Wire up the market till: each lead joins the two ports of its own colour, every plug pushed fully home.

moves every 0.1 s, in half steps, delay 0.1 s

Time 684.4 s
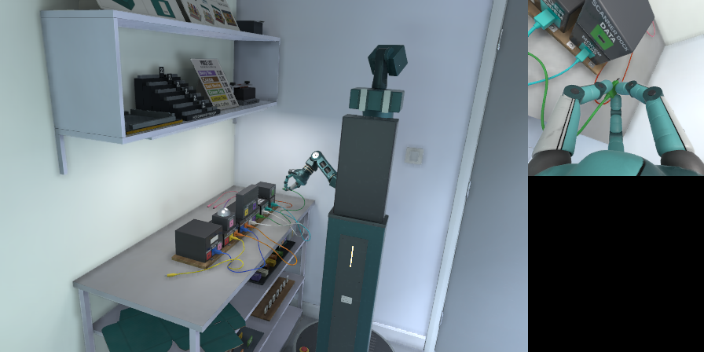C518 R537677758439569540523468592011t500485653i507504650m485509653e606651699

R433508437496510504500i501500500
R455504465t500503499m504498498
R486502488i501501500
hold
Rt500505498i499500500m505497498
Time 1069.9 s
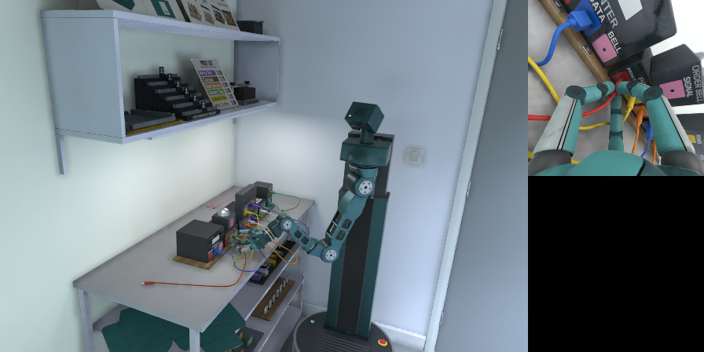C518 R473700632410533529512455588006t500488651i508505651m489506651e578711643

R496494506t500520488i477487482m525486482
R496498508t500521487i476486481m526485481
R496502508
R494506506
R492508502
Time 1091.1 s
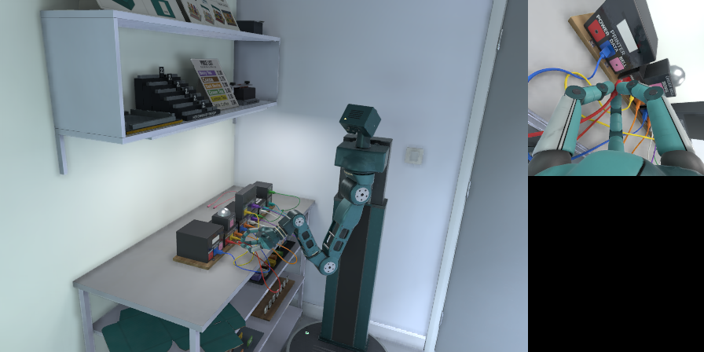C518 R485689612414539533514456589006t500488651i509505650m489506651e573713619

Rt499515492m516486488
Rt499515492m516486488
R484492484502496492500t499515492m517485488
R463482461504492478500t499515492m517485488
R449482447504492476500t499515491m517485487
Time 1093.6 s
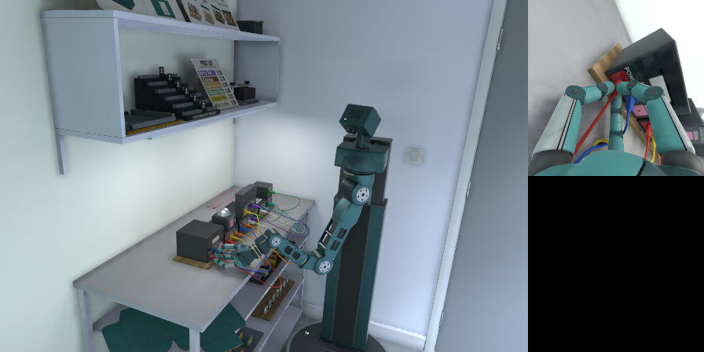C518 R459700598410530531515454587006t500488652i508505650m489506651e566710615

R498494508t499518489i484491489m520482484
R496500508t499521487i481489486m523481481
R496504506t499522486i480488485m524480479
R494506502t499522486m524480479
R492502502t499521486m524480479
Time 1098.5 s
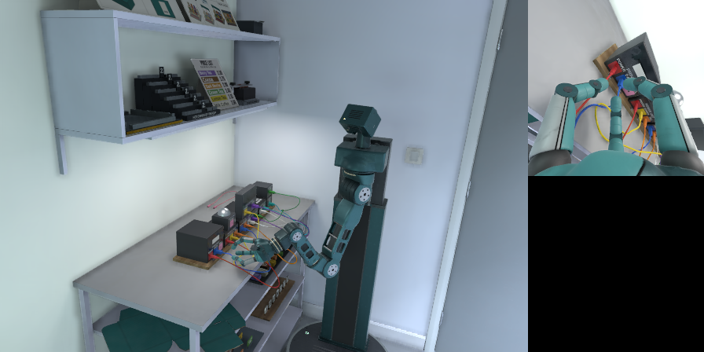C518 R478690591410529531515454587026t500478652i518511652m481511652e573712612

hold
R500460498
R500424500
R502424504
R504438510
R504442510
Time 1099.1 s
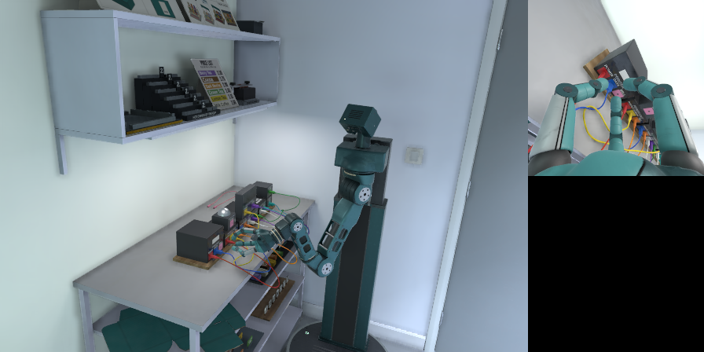C518 R478678592409529531515454587027t500478652i518511652m481511652e565708607

R504446510
R502468506
R500490502
hold
hold
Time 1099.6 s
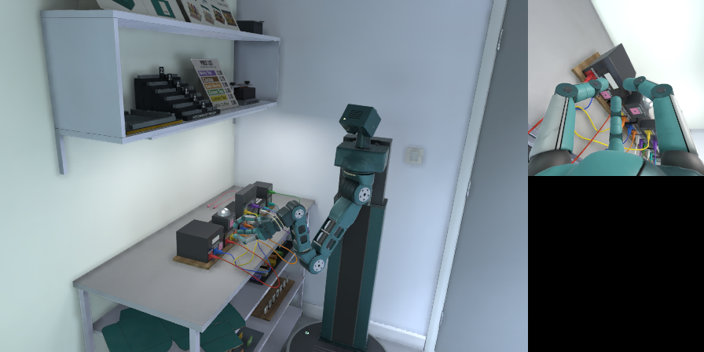C518 R479667594409529531515454587027t500478652i518511652m481511652e557702604

R500498500
R500490500e502490500
R500474500e502474500
R502462500e502464500
R502462500e502462500
R500474500e502472500
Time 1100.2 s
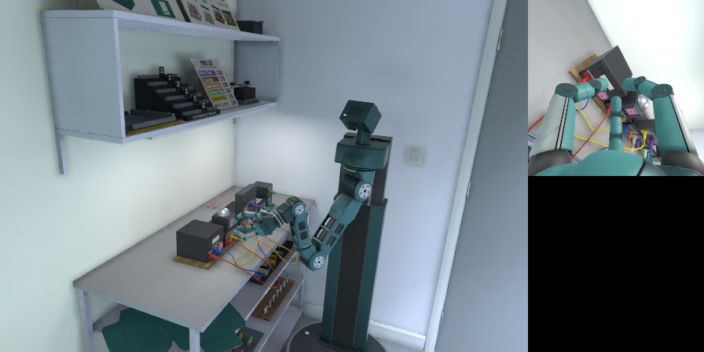C518 R479662594409529531515454587027t500478652i518511652m481511652e556697603

R500490500e502488500
hold
hold
R522464480500502508500
R545430463500502516500
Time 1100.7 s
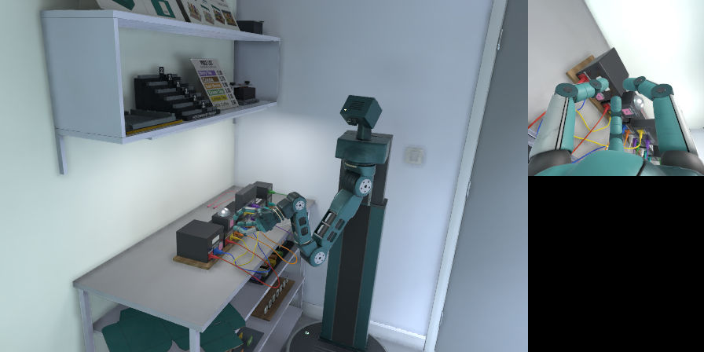C518 R479658593410529531515454587027t500478652i518511652m481511652e557693601

R553418455500502520500
R553418455500504520500
R553418457500504518500
R551418459500502518500
R553420459500502518500
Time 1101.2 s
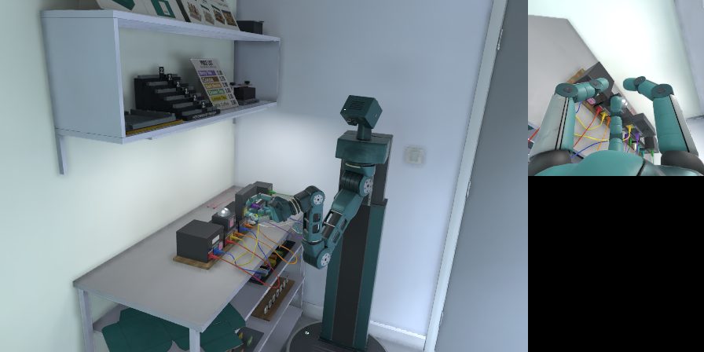C518 R492637582407514533524457587027t500478652i518511652m481511652e558686586

R549424463500502518500
R530452476
hold
hold
hold
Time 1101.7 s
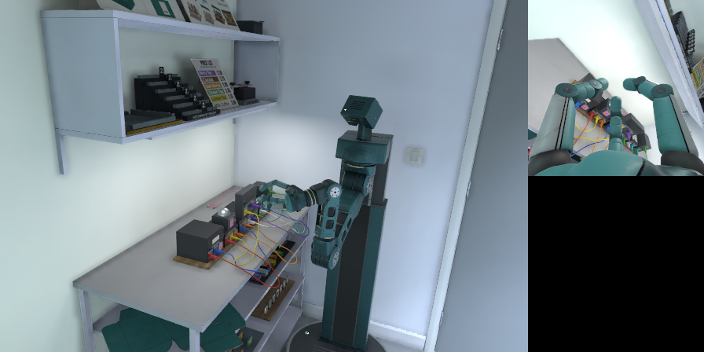C518 R502622575406504534530461587027t500478652i518511652m481511652e562678572

hold
R502500498
B496500499
B486500498
B471500496
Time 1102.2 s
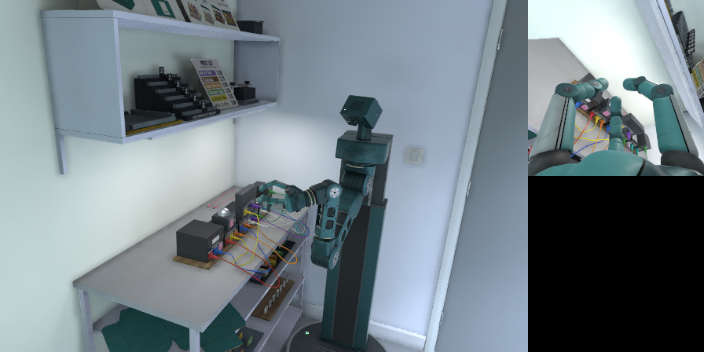C518 R502622575406504534530460587027t500478652i518511652m481511652e563679573

B458500493
B448500491
B443501490
B443501490
B448500492
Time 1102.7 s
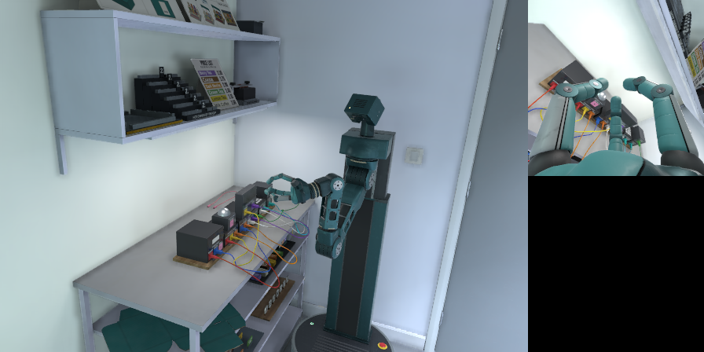C518 R510622600407504537532461586027t500478652i518511652m481511652e570679596

B457500495
B468500495
B482500496
B495500497
B501500494
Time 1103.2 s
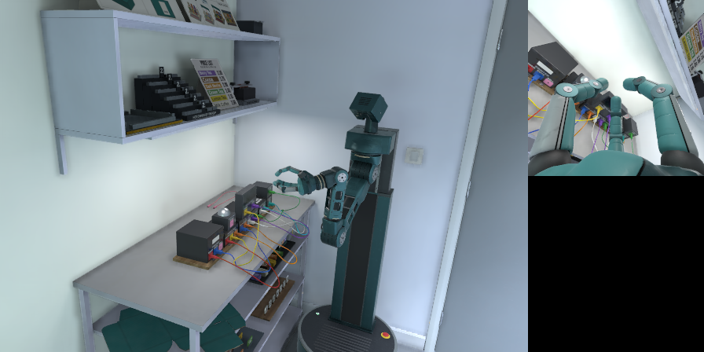C518 R518621622408504538534461586027t500478652i518511652m481511652e578679616

B502500488
B501500480
R502498506 B500500472
R500498506 B499500466
B499500460
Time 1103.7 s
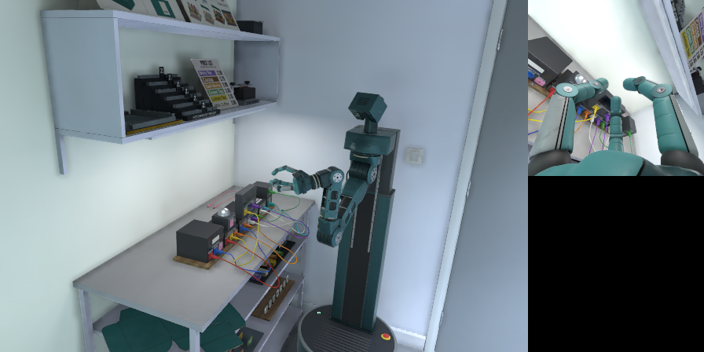C518 R513622627410504544539461583027t500478652i518511652m481511652e573679618

B500500454
B500500448
B500500443
R500500502 B500500438
B500500434
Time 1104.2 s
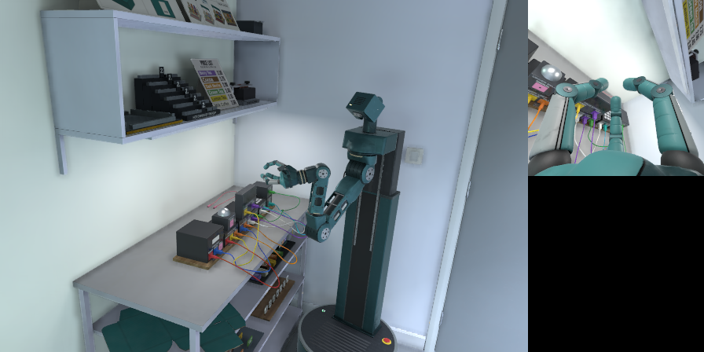C518 R505622649420504560554461575027t500478652i518511652m481511652e562679629

B500500430
B500500426
R500500502500502500500 B500500423
B500500421
B500500419
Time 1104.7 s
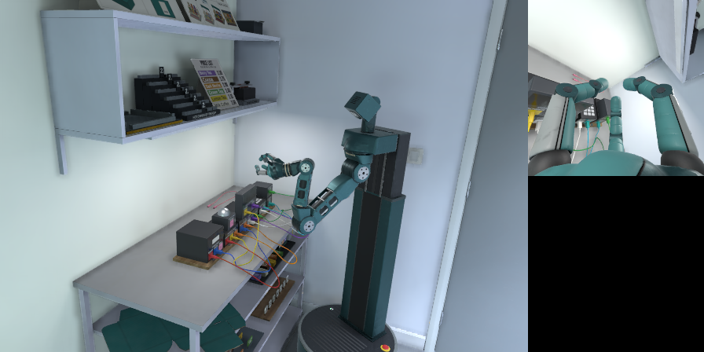C518 R499622684439504580572461557027t500478652i518511652m481511652e549679649

B500500417
B500500416
B500500417
B500500417
B500500418
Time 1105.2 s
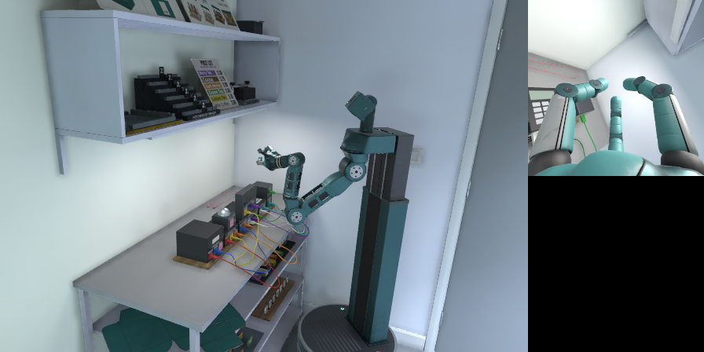C518 R505622723468504595586461531027t500478652i518511652m481511652e541679674

B500500419
B500500422
B500500425
B500500429
B500500432
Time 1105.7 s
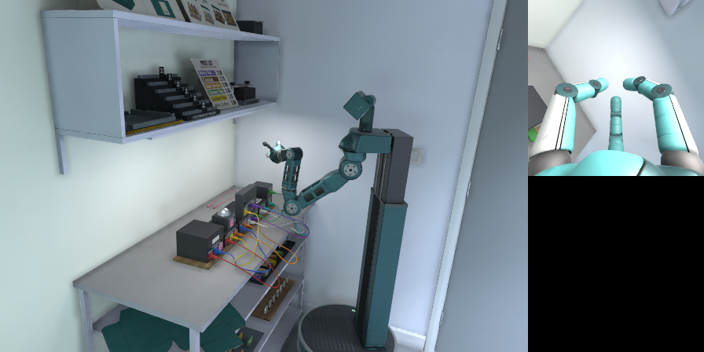C518 R522622758498504600592461504027t500478652i518511652m481511652e542679700

B500500436
B500500441
R500500498 B500500447
B500500453
B500500458
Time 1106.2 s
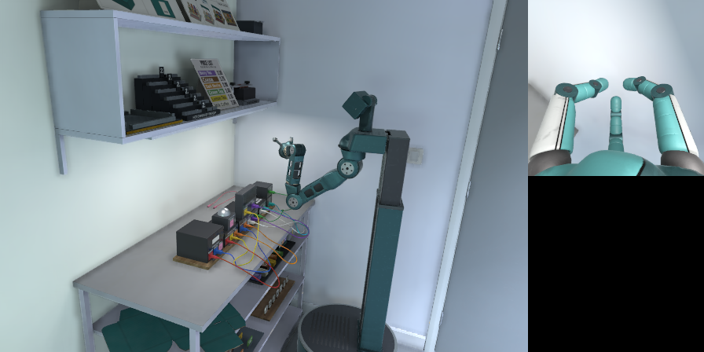C518 R542622780521504598590461482027t500478652i518511652m481511652e548679719

B500500464
R498500500 B500500470
B500500477
B500500484
R498500498502498500500 B500500492
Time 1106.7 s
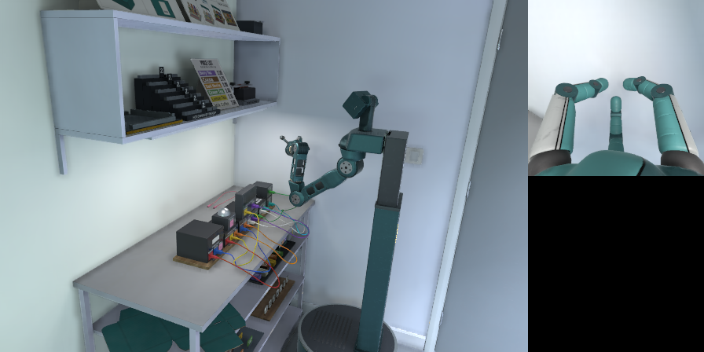C518 R555622790534504594587461470027t500478652i518511652m481511652e553679729

B503500497
R500500498500500500500 B513500500
R498500500 B527500500
B534500500
B529500500
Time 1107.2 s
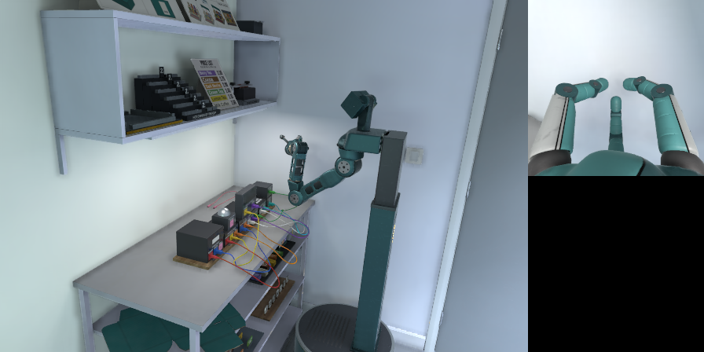C518 R552621792535503594587461469027t500478652i518511652m481511652e548679732

B515500501
hold
hold
hold
hold
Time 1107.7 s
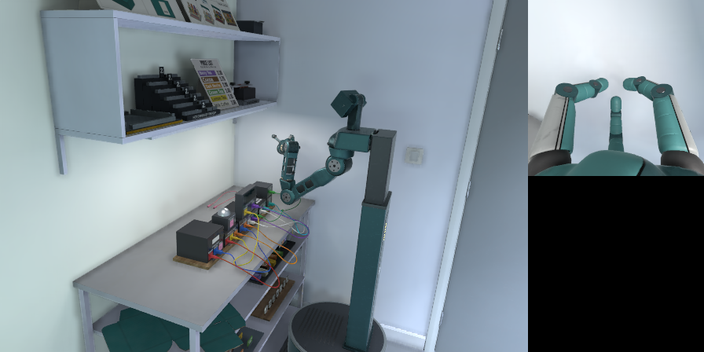C518 R544621796535503594587461469027t500478652i518511652m481511652e541679735

hold
hold
hold
hold
hold
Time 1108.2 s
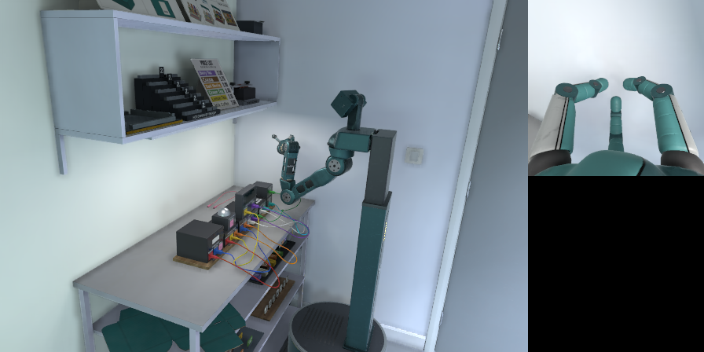C518 R544622796535503594587461469027t500478652i518511652m481511652e541679735

R482506508504494486500
R470508514506486472500
R468508513509484466500
R468508513509484466500
R466510513509484466500
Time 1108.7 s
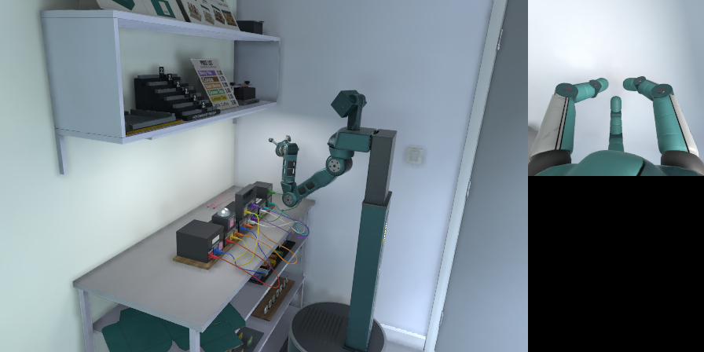C518 R538623798527494596581448474027t500478652i518511652m481511652e544683733

R464510515509484468500
R466510515509484468500
R468508515509484466500
R466508513509484466500
R466508513509484468500
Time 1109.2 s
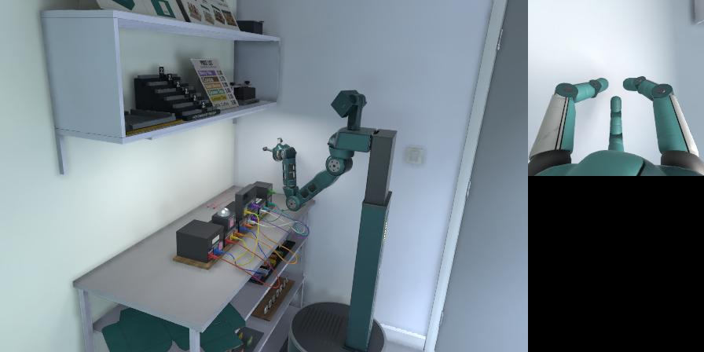C518 R527625803506479598562424480027t500478652i518511652m481511652e550688732

R466510515509484468500
R466510515509482468500
R468510515509484466500
R468508515509484466500
R466508513509484468500
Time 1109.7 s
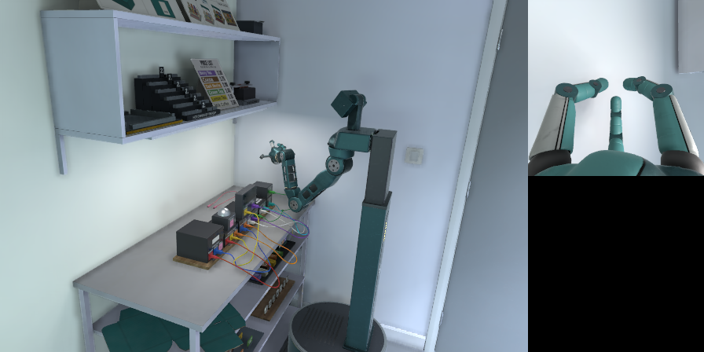C518 R518627806486473595541411481027t500478652i518511652m481511652e552689733

R466510513509484468500
R468512513511482468500
R470514514511482468500
R470516514510484470500
R470514514512484470500
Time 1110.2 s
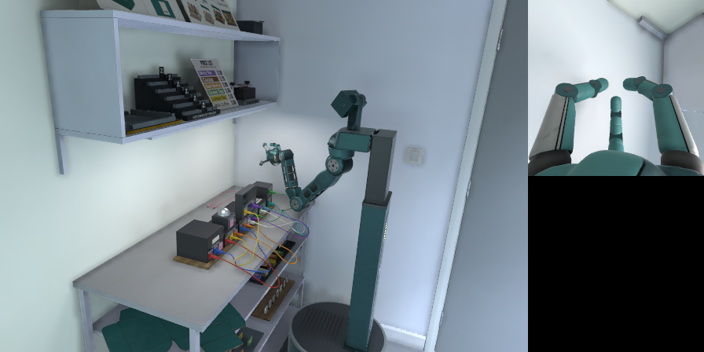C518 R508631810462473588516404477027t500478652i518511652m481511652e554689735

R470516512513482468500
R472518512512482470500
R472520512514482470500
R472522510514482470500
R472524510514482470500
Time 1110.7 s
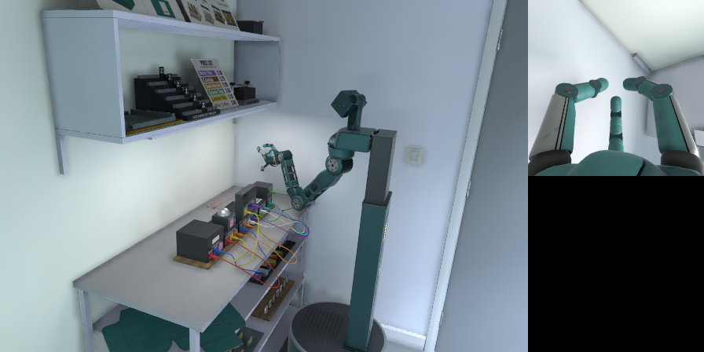C518 R499635813441476577493406465027t500478652i518511652m481511652e556689738

R474524510516484470500
R474526508516482472500
R474528508516482472500
R476528508516482472500
R476528506516482472500
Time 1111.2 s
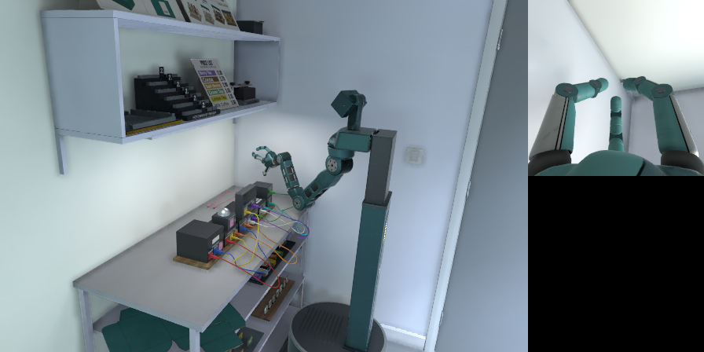C518 R491643815423484562475418449027t500478652i518511652m481511652e558689739

R476530506518482472500
R476530506518482474500
R476530506518482474500
R476530504518480472500
R476532504518480472500
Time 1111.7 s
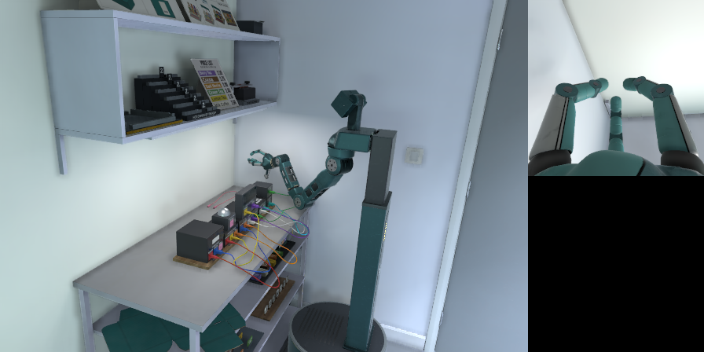C518 R484651816411497546467436431027t500478652i518511652m481511652e559688741

R476532506518482474500
R476530506518482474500
R476530504518482472500
R476532504516482472500
R476530504516482474500
